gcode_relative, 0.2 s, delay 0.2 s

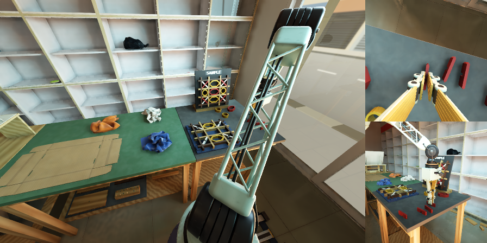R 155 -890 38, 0 0 -100, -90 44 0, 8. Base. Camera 37 145 651, 52 -59 -61, -75 -66 0

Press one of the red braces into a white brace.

G91 G1 X5.4 Y7.7 Z28.5 A0.0 B0.0 C-1.5 S0.2
